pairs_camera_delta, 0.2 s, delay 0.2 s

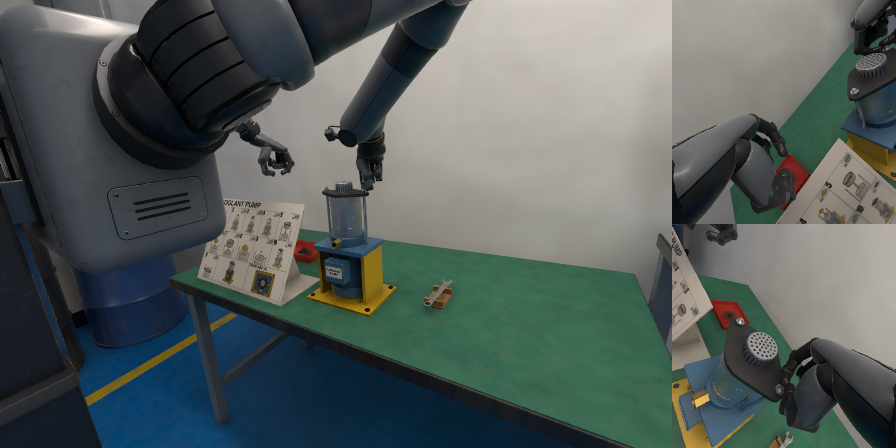R 82 -83 821, 9 96 27, 13 -28 95, 0, tips 15 43 103, 24 53 107, 6 45 64, -14 42 57. L -180 -149 970, 8 96 28, -80 23 -56, 6, tips 18 -31 108, 25 -62 109, 6 -43 74, -13 -40 67. Base. Camera 456, -8 -96 -27

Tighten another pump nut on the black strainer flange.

R: position x=-4 y=+2 z=-3 rotation rx=+1.6 ry=+13.0 rz=+3.7 thumb thumb_x=+5 thumb_y=+10 thumb_z=-4 index index_x=-1 index_y=-14 index_z=-9 middle middle_x=+0 middle_y=+0 middle_z=+0 ring ring_x=+0 ring_y=-1 ring_z=+0 | L: position x=-2 y=+0 z=-1 rotation rx=+0.1 ry=+0.0 rz=-0.1 thumb thumb_x=+0 thumb_y=+1 thumb_z=+0 index index_x=+0 index_y=+0 index_z=+0 middle middle_x=+0 middle_y=+0 middle_z=+0 ring ring_x=+0 ring_y=+0 ring_z=+0 | base forward=+0 left=+0 turn_left=+0.0
